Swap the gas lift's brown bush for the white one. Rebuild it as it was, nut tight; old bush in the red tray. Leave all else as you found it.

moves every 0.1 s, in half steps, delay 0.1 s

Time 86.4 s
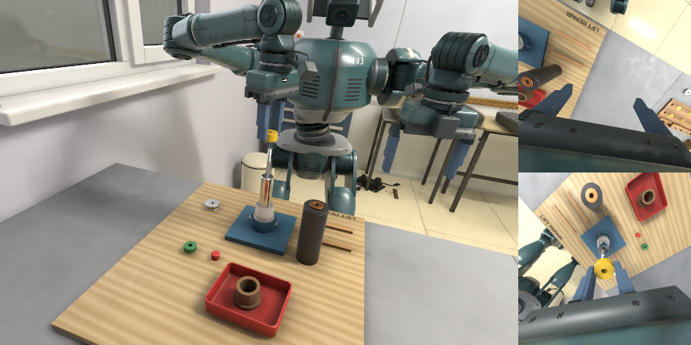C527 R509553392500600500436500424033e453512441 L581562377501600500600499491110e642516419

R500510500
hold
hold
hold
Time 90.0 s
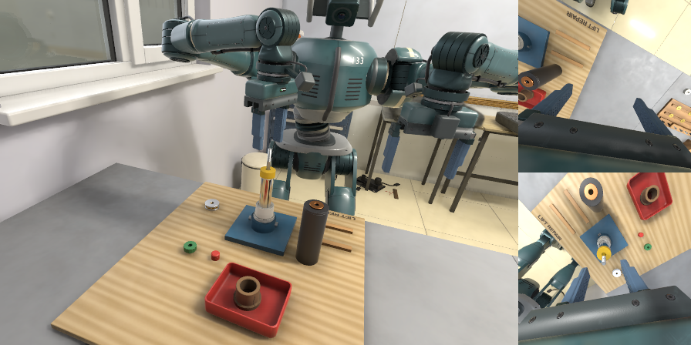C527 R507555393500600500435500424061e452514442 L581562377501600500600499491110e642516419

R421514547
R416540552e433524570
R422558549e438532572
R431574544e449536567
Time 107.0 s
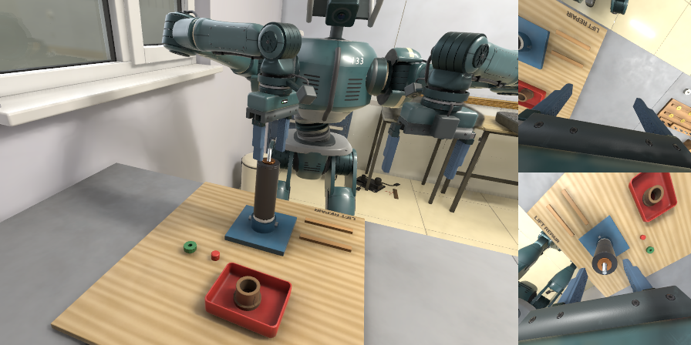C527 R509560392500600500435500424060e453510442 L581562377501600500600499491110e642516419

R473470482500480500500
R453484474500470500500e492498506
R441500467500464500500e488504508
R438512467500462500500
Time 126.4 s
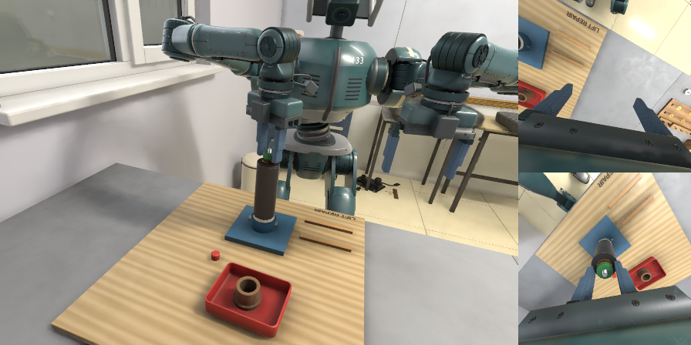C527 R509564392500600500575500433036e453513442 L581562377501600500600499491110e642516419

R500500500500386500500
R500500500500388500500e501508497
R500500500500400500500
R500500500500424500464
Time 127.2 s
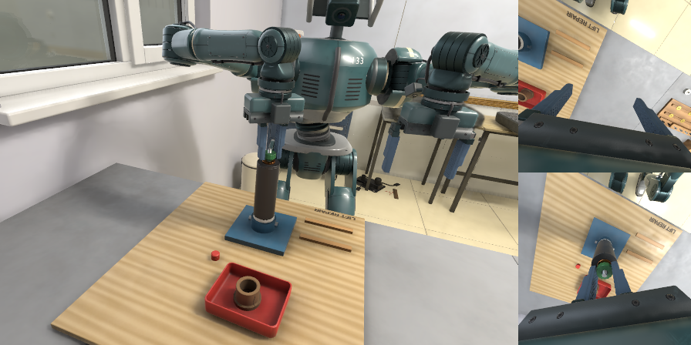C527 R509564392500600500598500518025e453515441 L581562377501600500600499492110e642516419

R499500498500614500500
R499500498500616500500
R499500498500616500500e502484504
R499500498500614500500
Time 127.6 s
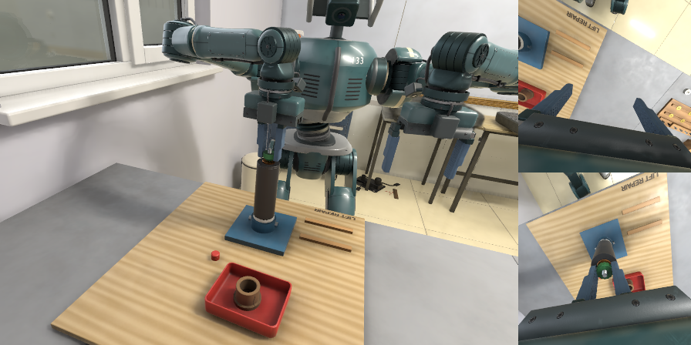C527 R509564392500600500586500449025e453514441 L581562377501600500600499491110e642516419

R497500499501614502500
R497500499501614502500
R497500499501616502500e504484503
R497500499501616502500
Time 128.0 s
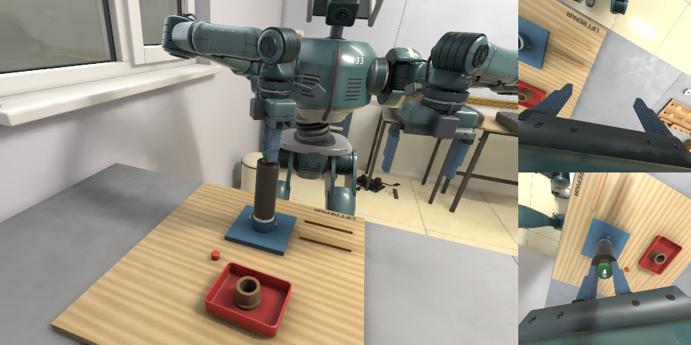C527 R509564392500600500520500402025e453511442 L581562377501600500600499491110e642516419

R497500499501614502500
R497500499501614502500
R498500501501614502500e506480504
R498500501501614502500
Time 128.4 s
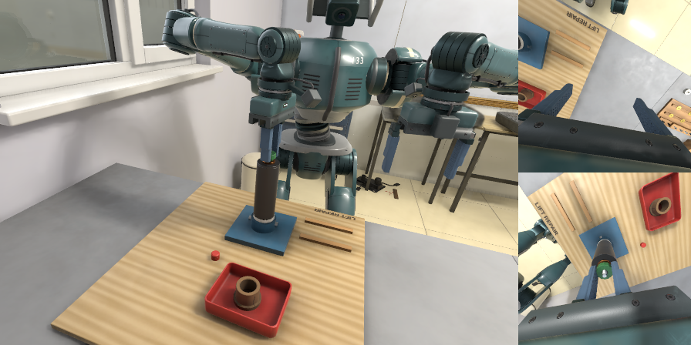C527 R509564392500600500441500419025e453509443 L581562377501600500600499491110e642516419

R498500501501616502500
R498500501501616502500
R498500501501616502500e506480504
R498500501503614501500
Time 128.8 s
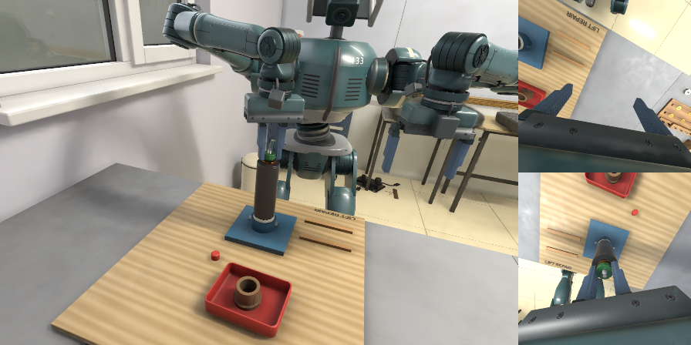C527 R509564392500600499400500490025e454505443 L581562377501600500600499491110e642516419

R498500501503614501500
R498500501501614502500
R498500501501614502500e509478504
R498500501501614502500
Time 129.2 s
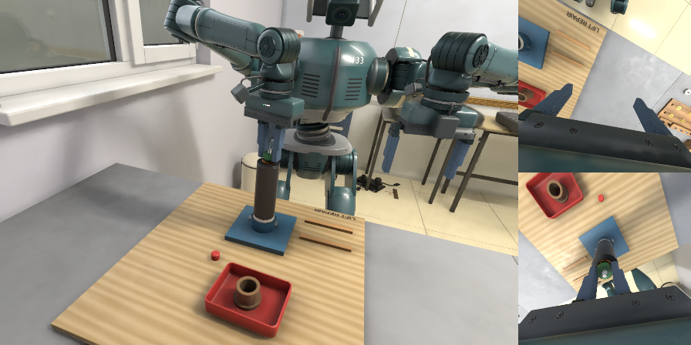C527 R509564392500600499426501567025e455502444 L581562377501600500600499491110e642516419

R500500500501616502500
R500500500502614499500
R500500500502598499500e512478505
R500500500503580501500
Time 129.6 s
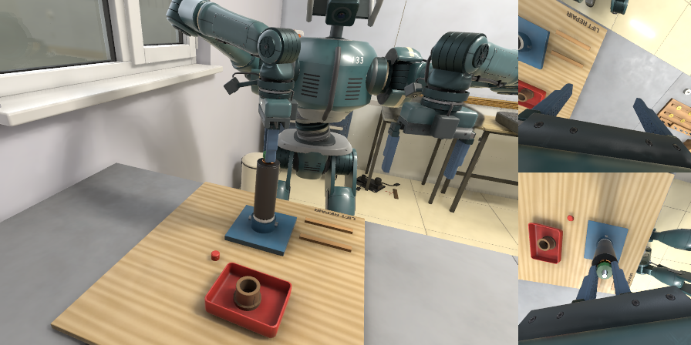C527 R509564392500600499508501600025e458496446 L581562377501600500600499491110e642516419

R500500500503548501500
hold
R500500500500502500500
hold
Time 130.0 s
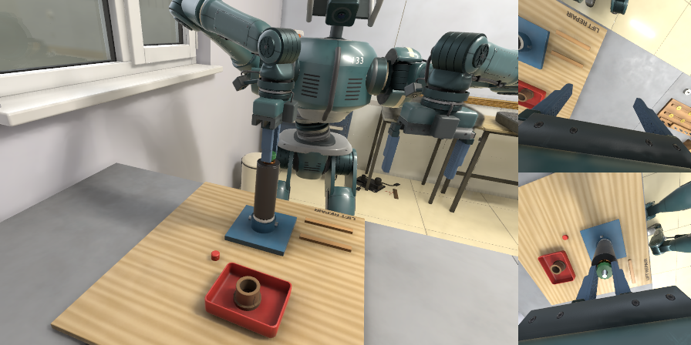C527 R509564392500600500536500593025e459495446 L581562377501600500600499491110e642516419

hold
R500500500500468500511
R500500500500436500500
R500500500500410500500
R499500498500394500500
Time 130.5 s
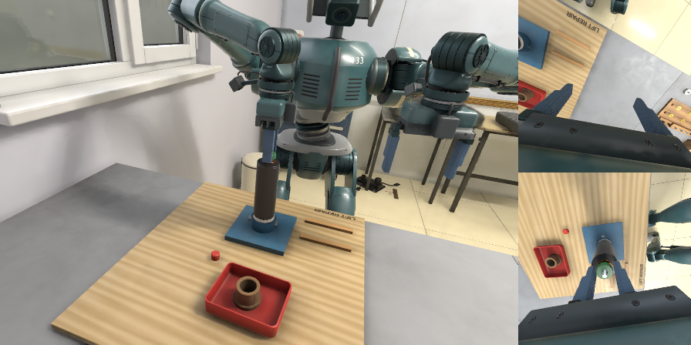C527 R509564392500600500507500600036e457497445 L581562377501600500600499491110e642516419

R500500500500386500500
R500500500500386500500
R500500500500386500500e494516496
R500500500500386500500
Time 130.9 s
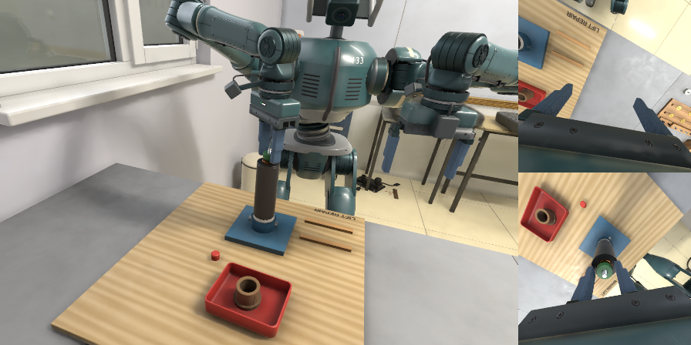C527 R509564392500600500432500573036e456502444 L581562377501600500600499491110e642516419

R500500500500384500500
R500500500500384500500
R500500500502386499500e496514497
R500500500502386499500
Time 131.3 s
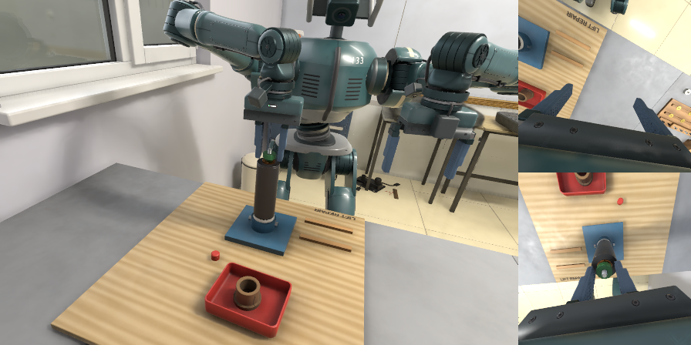C527 R509564392500600500400500509036e455505443 L581562377501600500600499491110e642516419

R500500500499386498500
R500500500499384498500
R500502500500386500500e498510496
R500500500500386500500
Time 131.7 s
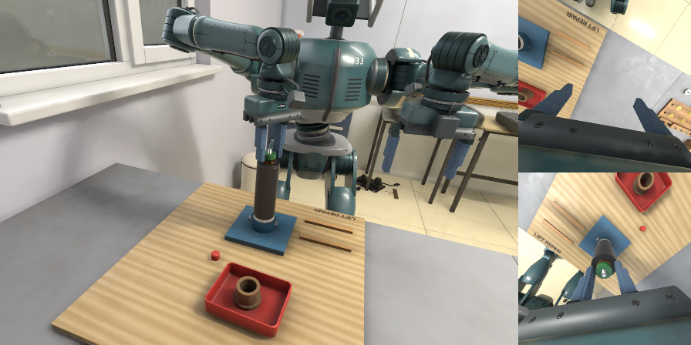C527 R509564392500600500426500432036e453508443 L581562377501600500600499491110e642516419

R500500500500386500500
R500500500500384500500
R500500500500386500500
R500500500500386500500e499508498
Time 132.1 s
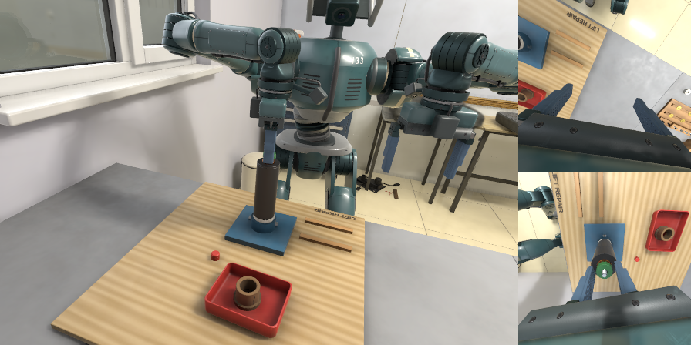C527 R509564392500600500501500400036e453511442 L581562377501600500600499491110e642516419

R500500500500386500500
R500500500502384499500
R500500500502386499500
R500500500500386500500e499506498
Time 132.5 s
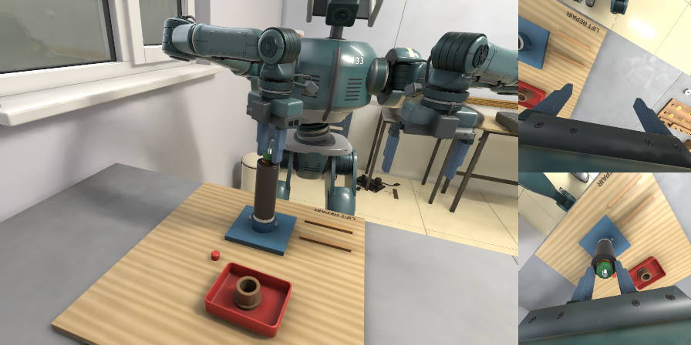C527 R509564392500600500575500434036e453513442 L581562377501600500600499491110e642516419

R500500500500386500500
R500500500500388500500
R500502500500400500500
R500500500500426500464
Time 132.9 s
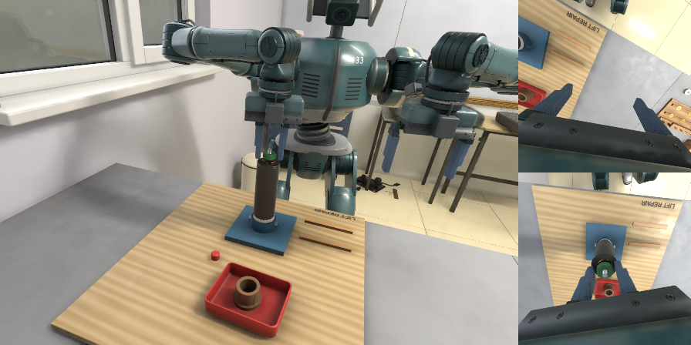C527 R509564392500600500600500510036e452515441 L581562377501600500600499491110e642516419

R500500500500484500500
R500500500500544500500e501490502
R499500498500586500500
R499500498500606500500
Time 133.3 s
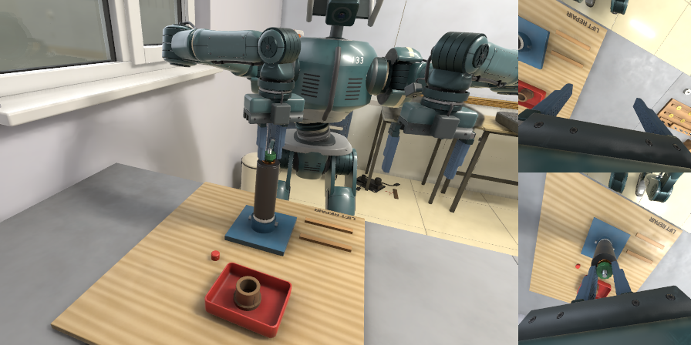C527 R509564392500600500597500526026e452516441 L581562377501600500600499491110e643516419

R499500498500614500500
R499500498500616500500e502486504
R499500498500616500500
R499500498501616502500
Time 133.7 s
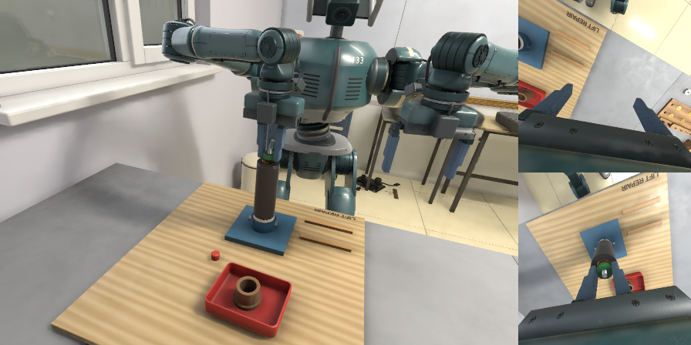C527 R509564392500600500586500450026e453514442 L581562377501600500600499492110e643516419

R497500499501616502500
R497500499501616502500e502484504
R500500500500616500500
R500500500500614500500
